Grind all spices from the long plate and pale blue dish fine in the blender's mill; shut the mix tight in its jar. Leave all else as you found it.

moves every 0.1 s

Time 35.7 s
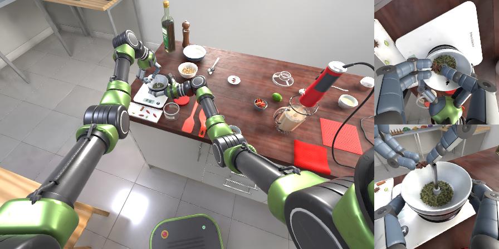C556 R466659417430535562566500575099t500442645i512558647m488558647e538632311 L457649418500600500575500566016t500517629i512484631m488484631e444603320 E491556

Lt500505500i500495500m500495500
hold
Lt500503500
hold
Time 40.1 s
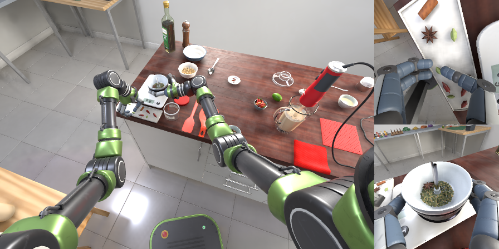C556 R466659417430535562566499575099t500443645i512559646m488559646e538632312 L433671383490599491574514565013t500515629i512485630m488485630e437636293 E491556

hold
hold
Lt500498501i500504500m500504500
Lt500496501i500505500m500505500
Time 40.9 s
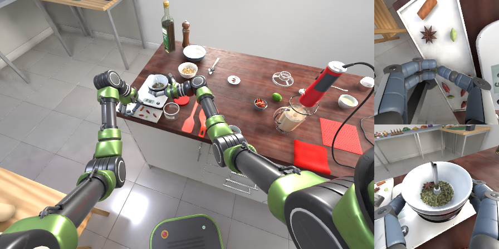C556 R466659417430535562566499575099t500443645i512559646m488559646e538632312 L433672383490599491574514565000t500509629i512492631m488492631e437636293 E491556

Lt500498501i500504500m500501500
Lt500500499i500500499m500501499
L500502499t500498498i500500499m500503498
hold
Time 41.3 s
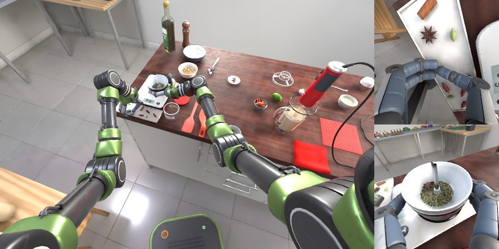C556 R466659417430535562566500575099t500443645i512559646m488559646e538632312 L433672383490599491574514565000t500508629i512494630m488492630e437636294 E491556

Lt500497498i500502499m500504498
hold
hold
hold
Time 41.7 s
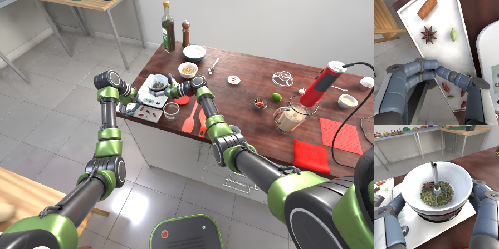C556 R466659417430535562566499575099t500443645i512559646m488559646e538632312 L433672383490599491574514565000t500508628i512496629m488492630e437636294 E491556

hold
hold
L504491502
L510481506
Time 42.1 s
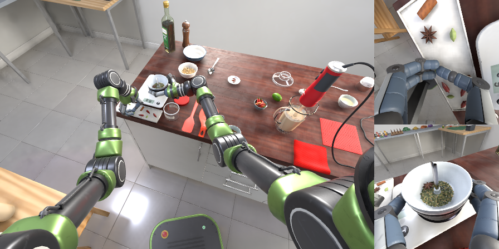C556 R466659417430535562566499575099t500443645i512559646m488559646e538632312 L433671384490599491574514565000t500508628i512496629m488492631e437636294 E491556

L520469514
L530461521
L537458526
L540457528
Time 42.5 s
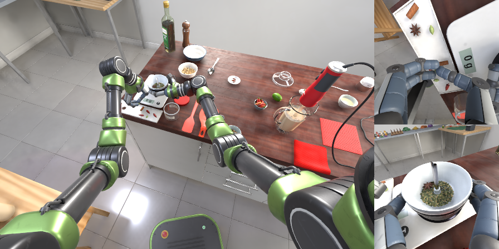C556 R466659417430535562566499575099t500443645i512559646m488559646e538632312 L443659390490599491574514565000t500507628i512496629m488492631e440630300 E491556

L540460529501501500500
L539464529
L537474530t500499500m500505497
L536484531
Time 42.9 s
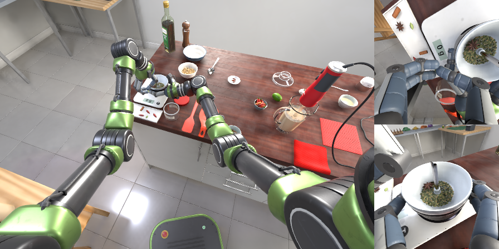C556 R466659417430535562566499575099t500443645i512559646m488559646e538632311 L455649400489599491575514565000t500508628i512496629m488492631e445620310 E491556

L534495533
L531502532
L522503523
L512502512
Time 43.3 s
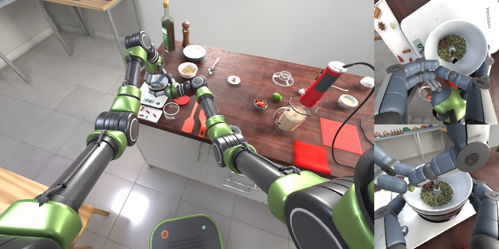C556 R466659417430535562566500575099t500443645i512559646m488559646e538632311 L464649410489599491575514565000t500508628i512496629m488492631e450608318 E491556

hold
hold
hold
hold
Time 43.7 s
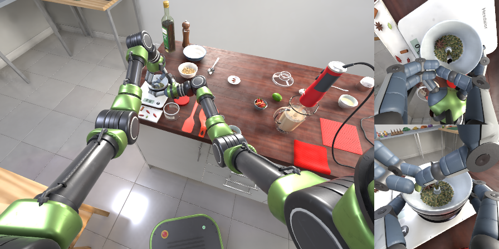C556 R466659417430535562566499575099t500443645i512559646m488559646e538632311 L465649411490599491575513565000t500508628i512496629m488492631e451606318 E491556

hold
L500499498
hold
L499499497
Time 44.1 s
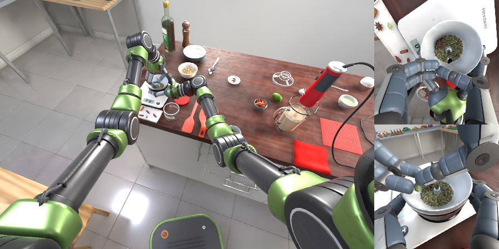C556 R466659417430535562566500575099t500443645i512559646m488559646e538632311 L465649410490599491575513565000t500508628i512496629m488492631e451606318 E491556

hold
hold
L500499498
Lt500499500m500506496
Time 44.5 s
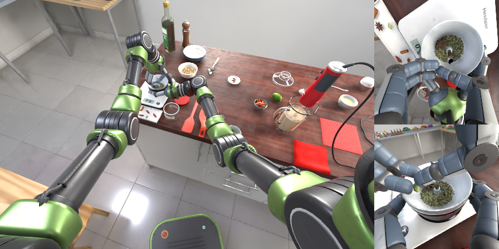C556 R466659417430535562566500575099t500443645i512559646m488559646e538632311 L465649410490599491575513565000t500508628i512496629m488492631e451607318 E491556

hold
Lm500504497
Lm500501499
Lt500501500i500499500m500499500
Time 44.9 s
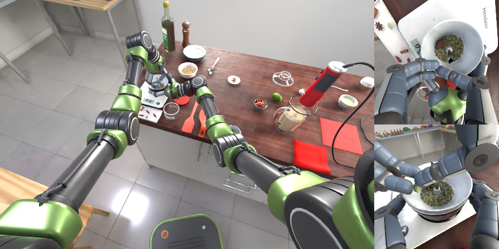C556 R466659417430535562566500575099t500443645i512559646m488559646e538632311 L465649410490599491575513565000t500508628i512496629m488492631e451607318 E491556

Lt500502500i500497500m500497500
Lt500504500i500496500m500496500
Lt500506500i500492500m500494500
Lt500509501i500489501m500492500
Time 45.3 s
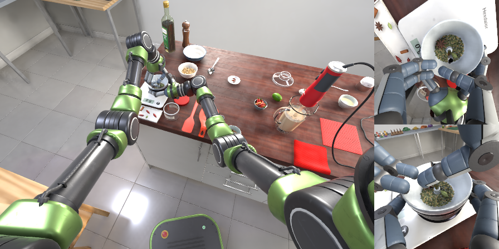C556 R466659417430535562566500575099t500443645i512559646m488559646e538632311 L465649410490599491575513565007t500513629i512490629m488488631e451607318 E491556

hold
hold
Li500497501
Lt500501500
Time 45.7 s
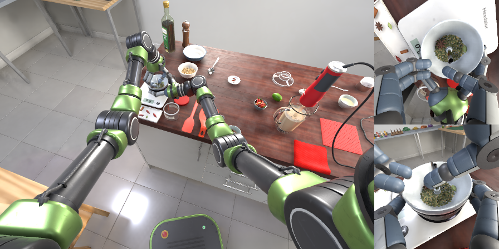C556 R466659417430535562566500575099t500443645i512559646m488559646e538632311 L465649410490599491575513565019t500518629i512483630m488482631e451607318 E491556

hold
hold
hold
hold
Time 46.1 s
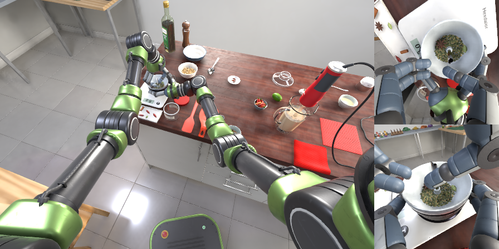C556 R466659417430535562566500575099t500443645i512559646m488559646e538632311 L465649410490599491575513565020t500519629i512482631m488482631e451607318 E491556

hold
hold
hold
hold
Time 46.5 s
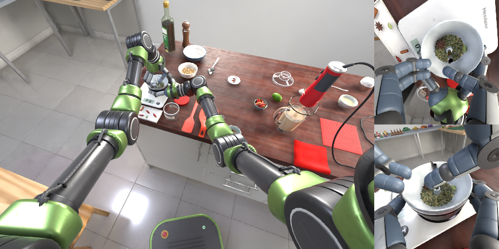C556 R466659417430535562566500575099t500443645i512559646m488559646e538632311 L465649410490599491575513565020t500519629i512482631m488482631e451607318 E491556

hold
hold
hold
hold
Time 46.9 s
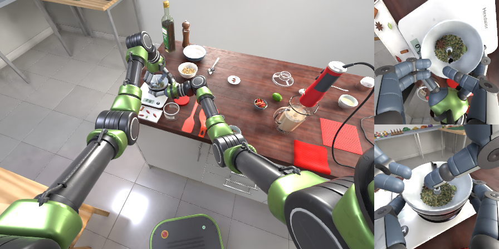C556 R466659417430535562566500575099t500443645i512559646m488559646e538632311 L465649410490599491575513565020t500519629i512482631m488482631e451607318 E491556

hold
hold
hold
hold
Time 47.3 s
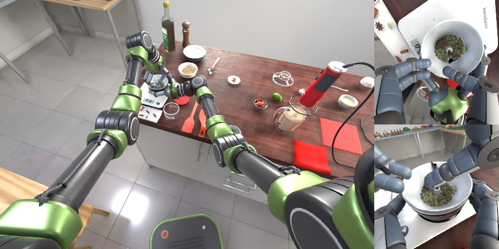C556 R466659417430535562566500575099t500443645i512559646m488559646e538632311 L465649410490599491575513565020t500519629i512482631m488482631e451607318 E491556

hold
hold
hold
hold
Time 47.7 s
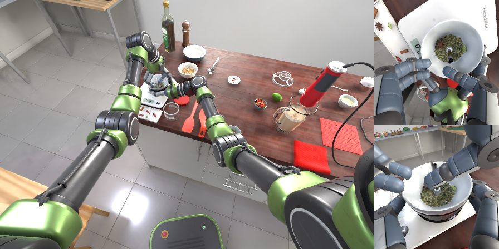C556 R466659417430535562566500575099t500443645i512559646m488559646e538632311 L465649410490599491575513565020t500519629i512482631m488482631e451607318 E491556

hold
hold
hold
hold
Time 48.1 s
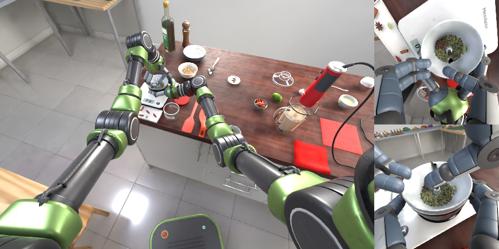C556 R466659417430535562566500575099t500443645i512559646m488559646e538632311 L465649410490599491575513565020t500519629i512482631m488482631e451607318 E491556

hold
hold
hold
hold
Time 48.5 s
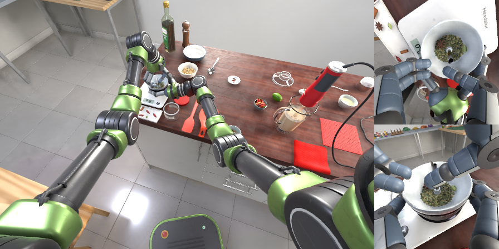C556 R466659417430535562566500575099t500443645i512559646m488559646e538632311 L465649410490599491575513565020t500519629i512482631m488482631e451607318 E491556

hold
hold
hold
hold
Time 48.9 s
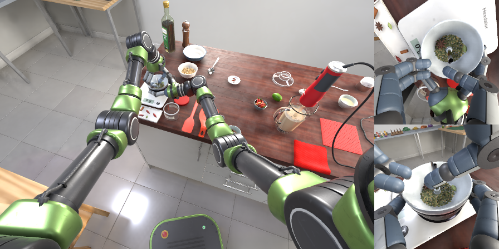C556 R466659417430535562566500575099t500443645i512559646m488559646e538632311 L465649410490599491575513565020t500519629i512482631m488482631e451607318 E491556

hold
hold
hold
hold
